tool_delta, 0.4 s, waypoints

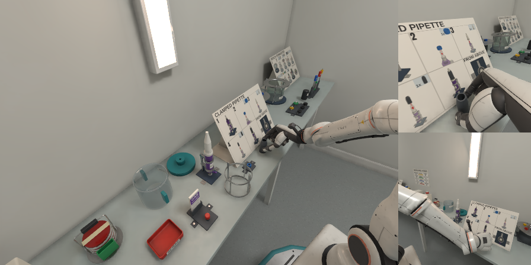R 291 658 713, -64 77 9, 13 0 99, 20, tips 21 40 175, 21 98 177, 9 64 89, -13 60 80, -32 59 72. Base. Camera 702, -5 60 79, 100 9 0

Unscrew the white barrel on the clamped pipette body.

R500500498500500500513t500489501i500506501m500498515r499497509l503496509 B500500500
